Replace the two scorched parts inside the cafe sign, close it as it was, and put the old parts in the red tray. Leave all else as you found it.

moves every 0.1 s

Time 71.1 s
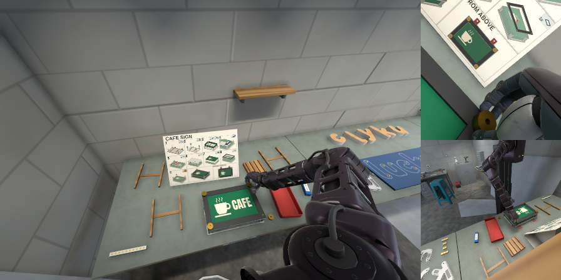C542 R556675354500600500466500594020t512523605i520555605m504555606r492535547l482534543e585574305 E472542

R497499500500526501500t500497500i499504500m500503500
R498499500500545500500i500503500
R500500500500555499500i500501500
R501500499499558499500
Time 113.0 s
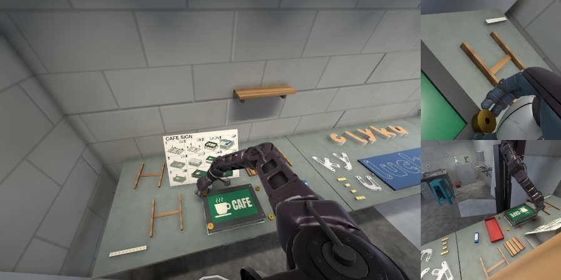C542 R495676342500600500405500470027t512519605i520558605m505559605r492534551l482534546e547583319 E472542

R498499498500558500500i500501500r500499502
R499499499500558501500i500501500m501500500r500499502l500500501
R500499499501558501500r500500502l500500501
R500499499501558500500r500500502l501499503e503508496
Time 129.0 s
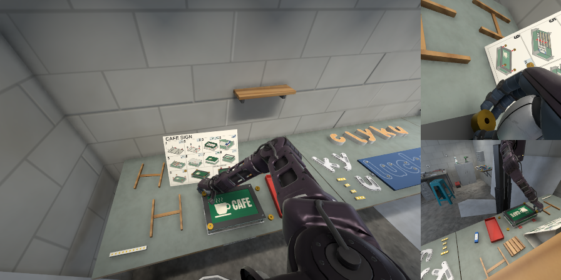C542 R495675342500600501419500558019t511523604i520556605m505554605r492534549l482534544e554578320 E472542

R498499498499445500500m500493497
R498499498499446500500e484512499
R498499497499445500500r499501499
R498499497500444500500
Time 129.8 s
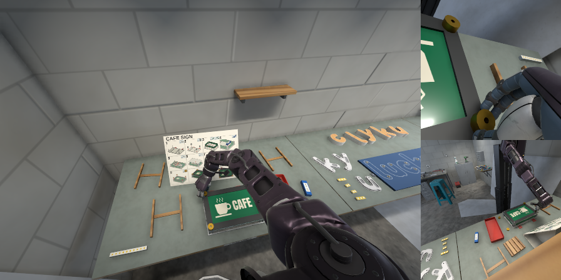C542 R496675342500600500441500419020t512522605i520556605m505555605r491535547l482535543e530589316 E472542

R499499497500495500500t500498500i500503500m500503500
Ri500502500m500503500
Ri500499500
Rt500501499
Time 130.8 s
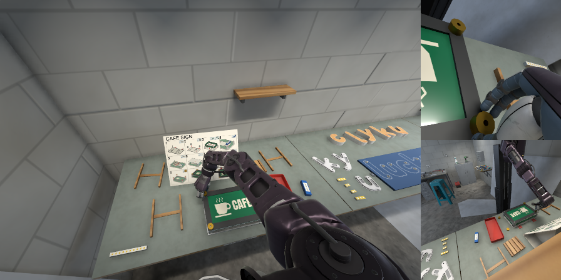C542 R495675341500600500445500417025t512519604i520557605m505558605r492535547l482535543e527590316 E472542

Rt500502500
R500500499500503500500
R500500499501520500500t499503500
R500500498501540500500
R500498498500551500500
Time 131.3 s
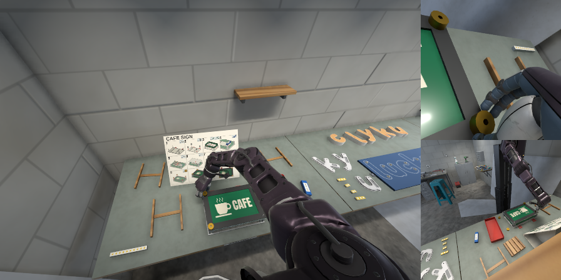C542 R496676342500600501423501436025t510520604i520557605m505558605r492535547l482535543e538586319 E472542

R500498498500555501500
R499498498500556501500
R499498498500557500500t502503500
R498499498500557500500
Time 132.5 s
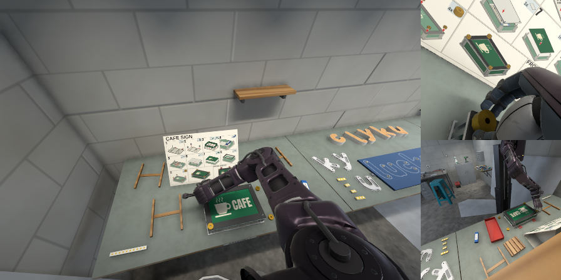C542 R495675342499600499520501598023t512522604i520557605m505558605r492535547l482535543e543588318 E472542

R500500498500557499500i500498501m500496500r499499506l500498505e455502500
R499499498501557499500t501501500i499500500m500498499r499499508l500498507e448492501
R499499499501555499500t501507499i499497500m500496499r499499506l500499505e450489499
R498498499500542499500t502513497i499494498m500495497r500501500l500501500e464493497
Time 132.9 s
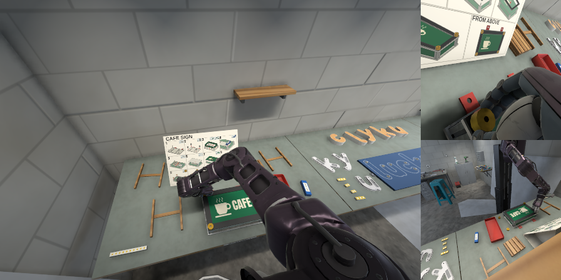C542 R496675341500600500585500552022t512523604i520558605m505556605r491534554l482533549e524586318 E472542

R498498499500523500500t502514496i499493498m500494498r500500498l501500498e480496498
R499499499500492500500t502511497r500500498l501501498e495490504
R500498500500463500500t501507499i499494499m500495499r500500498l501501498
R500497500500447500500r500500498l500500498
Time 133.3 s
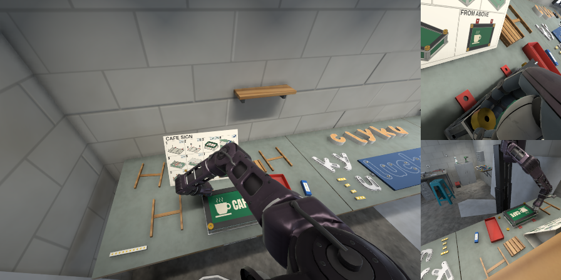C542 R496675341500600500583500557019t513524604i520557605m505556605r492534552l482534547e521582319 E472542

R499498499500444500500t501510498r500500498l500500498e532491508
R498498498500444500500t501513496i499494498m500495498r500500498l500500498e545501504
R498498498500443501500t501511497r500501498e554506500
R498498499500443501500t501508497i499495498m500495498r500501498l500501498e555505496
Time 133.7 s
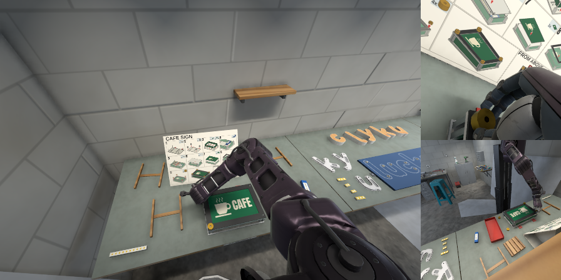C542 R496675341500600499514501599019t512525604i520557605m504556605r492534549l482534544e538581321 E472542

R498498499501444501500t501508498e550502493
R498498499501443501500i500495499r500501499
R498498499501442501500
R497498499500443500500t502511497r500501499
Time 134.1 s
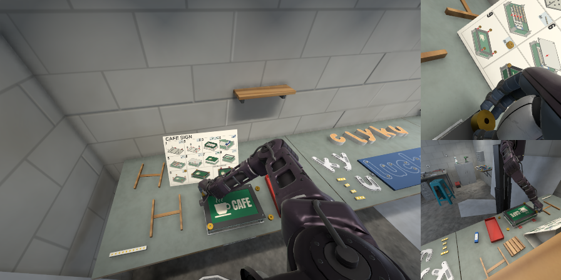C542 R495675342500600500445500583020t512524604i520556605m504555605r492535548l482535543e553580319 E472542

R498498498500443500500t503514496
R497498498500444501500t503515495i499495499m501495498
R498498498499447500500i499496499
R498498497499446500500e483513499
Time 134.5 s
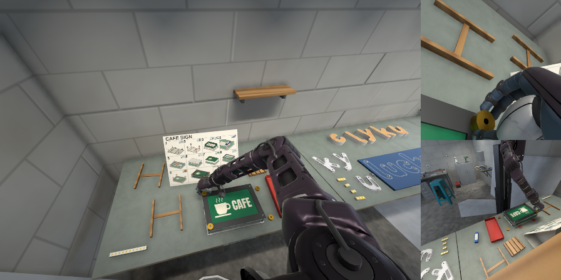C542 R495675342500600501400500506019t512523604i520555605m505555605r492536547l482535543e552578320 E472542

R498499497499445500500
R498499497499444500500
R498498497500444500500t501513496
R498499496500458500500t500505499i500498500m500498500
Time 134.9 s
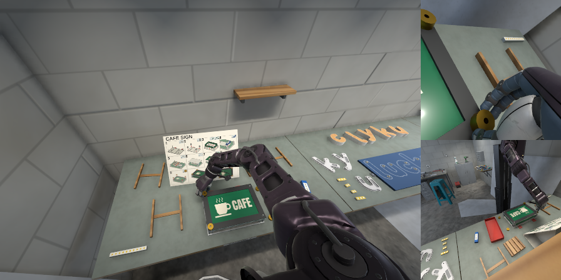C542 R496675342500600501427500432019t513523604i520556605m505555605r492536547l482535543e537586318 E472542

R498499496499478499500t500499500i500501500m500501500
R498500497500508499500t500497500i500503500m500503500
R498501497500536500500
R499500498500553501500i500501500
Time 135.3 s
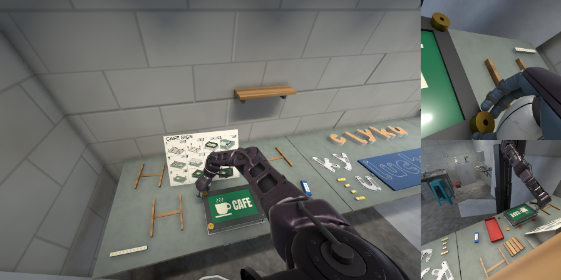C542 R496675341500600500424501434026t512519604i520558605m505557605r492536547l482535543e538586319 E472542

R499499499500559501500
R498498499500558500500
R498498498500555500500i500501500m500501500r500500501l500498502
R498499498500550501500r500498505l500498504
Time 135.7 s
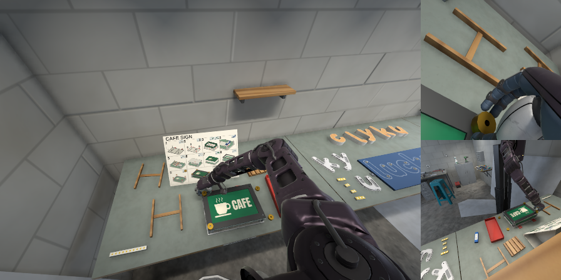C542 R495675342501600500400501500026t513520604i520557605m505558605r492536547l482535543e553579320 E472542

R500500499500546501500
R500500500500546500500l500500502e502502499
R500499500500549500500l501500501
R501500499500553499500r500500502l501500501
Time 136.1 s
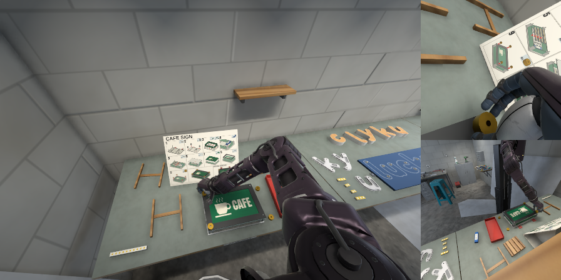C542 R495675341499600499430500571027t513520604i520559605m505559605r492534552l482533547e554579320 E472542

R500500499501558499500e485520495
R499500499501560499500l500500501
R498500499501560499500r500500502l500500501e469519496
R499500499500559499500l500500501e462514498
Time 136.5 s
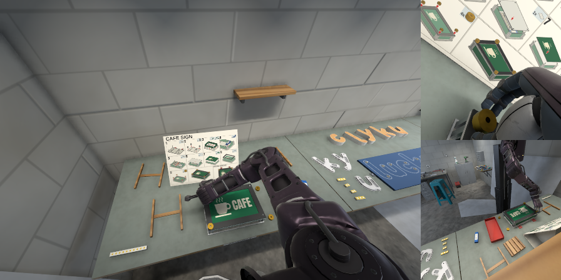C542 R495675341500600499509501600027t513520604i520559605m505559605r492534554l482533548e546587318 E472542

R499500500500560499500m500501500r500500502l500500502e454504500
R499500500501560499500t500504500i500501500e447495501
R499499500501560499500e445489500
R498497501501548500500t500504500e458491499
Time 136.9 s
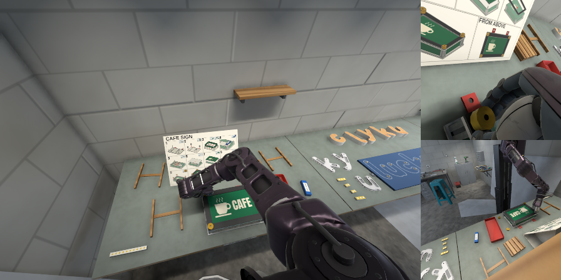C542 R496675341500600499575501566026t513521604i520560605m505560605r492534556l482533550e525587318 E472542

R497497501501530500500t500504500
R499498500501514500500e487499499
Rt500503500
R500499500500501500500t500503499i500498500m500498500
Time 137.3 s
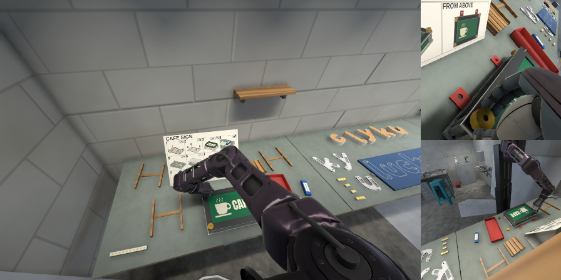C542 R496675341500600500595500533024t513524605i520560605m505560605r492534556l482533550e519585317 E472542

Rt501508498i500495500m500495499r500500498l500500498
Rt501514496i499493499m500493498l501500498
R500499500501485500500t501511497i499495499m500496499r500500497
R500499500501463500500t501513496i499494498m500495498l501501498e509485509
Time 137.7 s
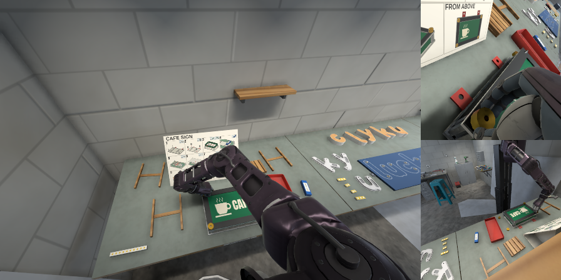C542 R496675341500600500594500534020t513526604i520558605m505557605r492534554l482533548e520584318 E472542

R500498500500449500500r500500498
R500498499499444500500t502514496i500493499r500500498l500500498e529490509
R500499499500443500500m500494499r500500498l500500498e545501505
R499499499500443501500r500500498e554506500
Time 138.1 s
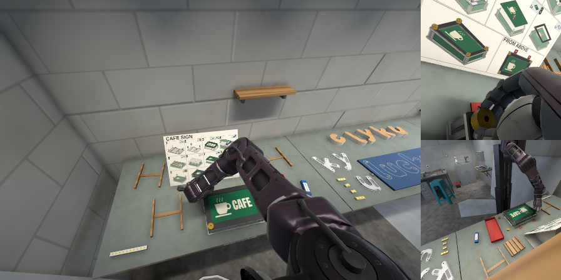C542 R496675341500600499538501592019t512526604i520558605m505557604r492534551l482533546e532580321 E472542

R498499499500444501500r500500498l500500498e556507496
R498499500501443501500t502512496i499495498m500496498r500500498e549501495
R498499500501443501500t502510497i499496499m500497499r500500498l500501498e540496495
R497499499500444500500t502511497m500496499
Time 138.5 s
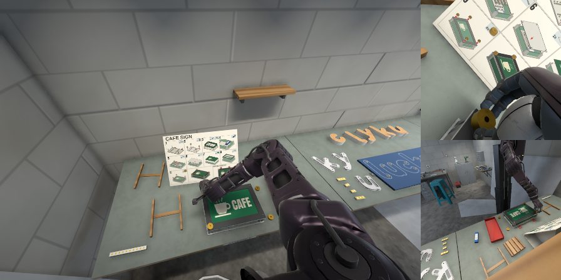C542 R495675342500600500458500591019t511525604i520557605m505557605r492534549l482534544e551581320 E472542

R497499499500444500500t503513496i499496499m500496499r499501499
R497499499500444501500t504515496i499495499m500495498
R497499499500445501500t505516495m500495498l500501500
R497499499499447500500r500501499
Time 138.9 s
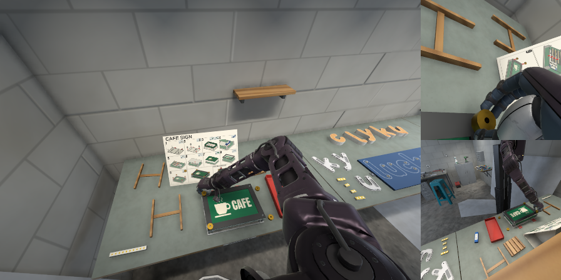C542 R495675342500600501405500532019t511525604i520556605m505556605r491535548l482535543e554578320 E472542

R497499498499446500500e485512499
R497499498499445500500t504516495r500501499
R497500497499445500500
R497500497500444500500
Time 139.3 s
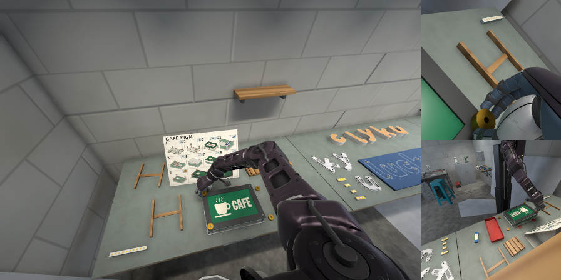C542 R496675342500600500411500454019t512525604i520557605m505556605r492536547l482535543e544583319 E472542

R497498497500456500500
R497497496499473500500
R497497496499487500500
hold
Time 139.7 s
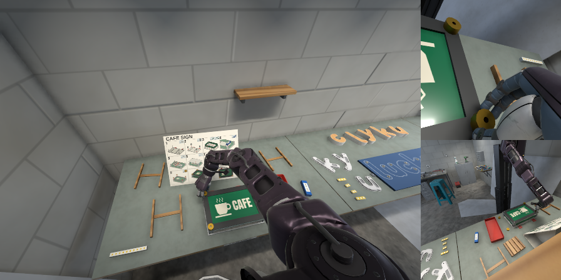C542 R496674342500600500441500419019t513525604i520557605m505556605r491536547l482535543e531588317 E472542

hold
hold
R497497497t501516495
R497494497
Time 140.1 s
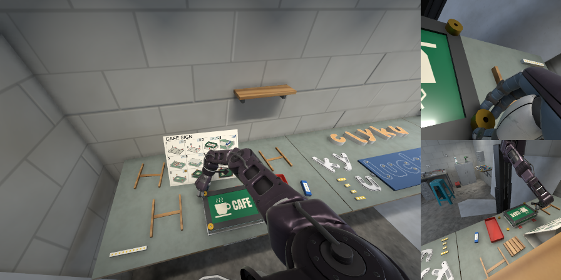C542 R496674342500600500442500419019t513525604i520557605m505556605r491536547l482535543e531588317 E472542

R497490497500502500500
R496487497500505500500t501512496m500497499
R494486498500512500500t501509497i499495498
R491486498500520500500
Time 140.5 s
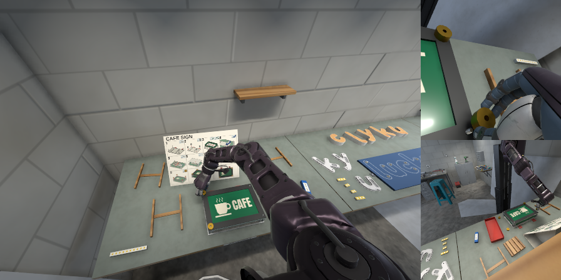C542 R495670341500600500438500422019t513526604i520558606m505557605r491536547l482535543e536583321 E472542

R488488497500528500500
R486490495500533500500
R484494495500536500500
R484500495500536500500t501511497i499493499m501495499
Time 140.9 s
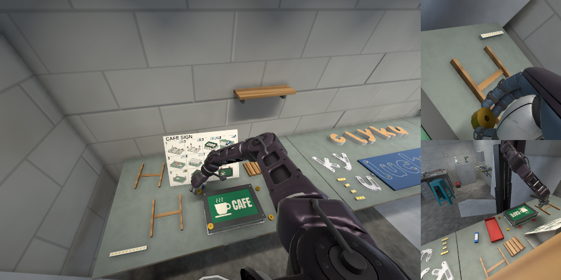C542 R489666340500600500408500460019t513526604i520558605m505557605r491536547l482535543e545576322 E472542

R484509496500536501500t501513496m501494498
R485517497500535501500i499492499
R486529496500532500500m500494498
R487538496501529500500
